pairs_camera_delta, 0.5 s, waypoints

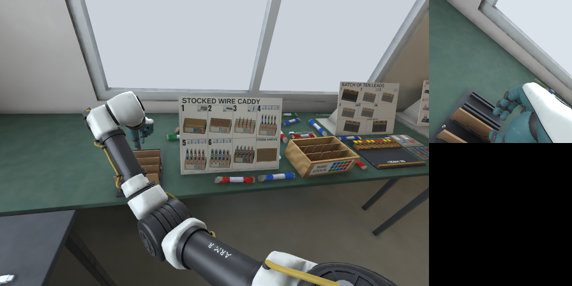R -274 1 670, -9 79 61, -17 -62 77, 22, tips 15 28 124, 24 66 125, 7 65 126, -10 40 66, -22 39 59. Base. Head -40 32. Camera 1338, 9 -79 -61

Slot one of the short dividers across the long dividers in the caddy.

position x=-2 y=+13 z=+9 rotation rx=+0.2 ry=+0.0 rz=-0.1 grip=-9 thumb thumb_x=+1 thumb_y=+7 thumb_z=-2 index index_x=-1 index_y=-3 index_z=-1 middle middle_x=+0 middle_y=-4 middle_z=-2 ring ring_x=+0 ring_y=+0 ring_z=-1 little little_x=+0 little_y=+0 little_z=+0 | base forward=+0 left=+0 turn_left=+0.0 | head pan=+0.1 tilt=+0.0
